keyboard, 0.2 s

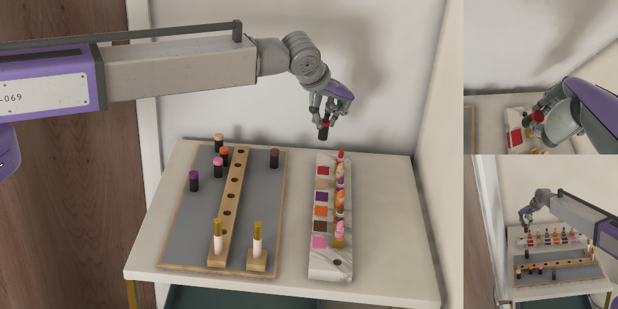R 210 654 1124, 0 100 0, 79 0 61, 13, tips 15 32 121, 24 61 122, 7 60 122, -8 28 66, -17 30 58. Base. Camera 1619, 0 55 83, 100 0 0

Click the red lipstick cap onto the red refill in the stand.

> d26 f6 s17 x13 little 0 1 -1
